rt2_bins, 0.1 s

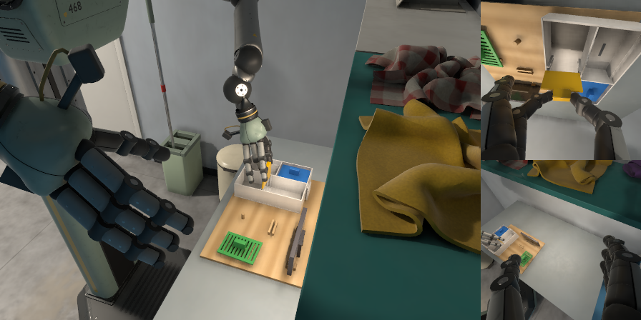R 496 -393 492, 68 36 -64, 52 -85 8, 126, tips 0 -75 145, 23 74 147, 0 74 147, -23 74 147. L 496 128 135, 42 -11 -90, 6 99 -9, 24, tips 0 23 145, 23 -79 145, 0 -19 146, -23 -89 140. Base. Camera 658 -608 726, -25 75 -61, 95 31 0

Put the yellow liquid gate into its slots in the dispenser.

0 128 128 128 128 128 128 0 128 128 128 128 128 128 128 128 128 128 128 128 128 128 126 129 128 128 235 128 128 128 128 128 128 128 128 128 128 128 128 128 128 128
